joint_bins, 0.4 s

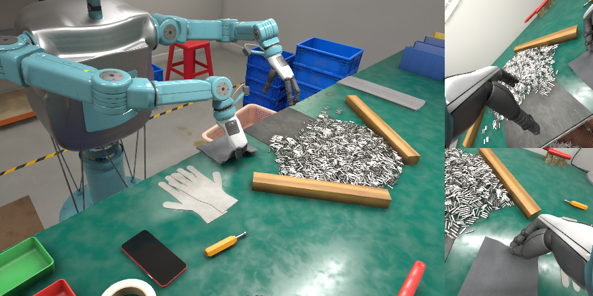R joints 99 -21 -93 52 -115 74 -71, 558 203 39, -18 41 -90, 86 -38 -34, 0, tips 14 38 125, 22 48 125, 5 49 125. L joints 18 80 10 115 71 -72 24, 510 440 138, 0 0 -100, -100 0 0, 96, tips 15 12 123, 21 -106 124, 4 -106 125. Torso joints 157. Camera 1097 -456 640, -56 60 -57, 70 71 6

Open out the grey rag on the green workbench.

122 132 120 114 115 90 99 0 128 128 128 128 128 128 128 128 128 128 128 128 128 128 128 128 255 128 128 128 128 128 128 128 128 128 128
